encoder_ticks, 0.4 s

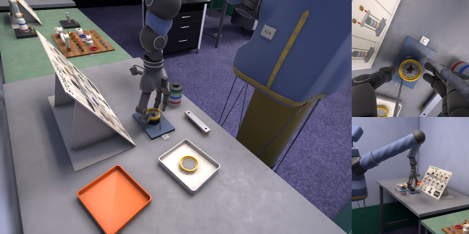R joints 120 23 -124 115 -60 17 -29, 681 -68 878, -1 0 -100, -90 -44 1, 66, tips 0 -45 177, 15 43 178, -15 44 178. Torso joints 577. Base. Camera 968 431 1347, -47 -60 -65, -82 56 8
3416,2309,635,3352,1368,2241,1722,66,0,-45,177,15,43,178,-15,44,178,577,0,0,2048

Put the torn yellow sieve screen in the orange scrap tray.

3417,2309,635,3352,1368,2240,1722,55,0,-38,177,15,37,178,-15,37,178,577,0,0,2048
